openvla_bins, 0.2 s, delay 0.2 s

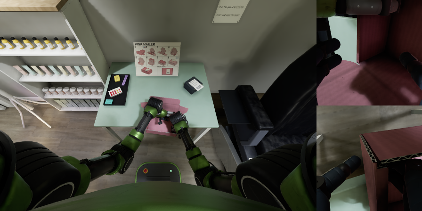R 135 199 943, -21 47 86, -97 -22 -11, 13, tips 0 -20 145, 12 10 147, -12 10 146. L 101 98 917, 74 38 55, -66 28 70, 79, tips 0 51 146, 12 -46 147, -12 -45 146. Base. Head 0 60. Camera 935, 0 -50 -87

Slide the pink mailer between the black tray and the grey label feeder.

128 128 128 128 128 128 9 128 134 126 128 125 126 128 126 127 91 120 122 138 124 153 170 128 128 128 128 128 128 128 128 128 128 128 128 128 128
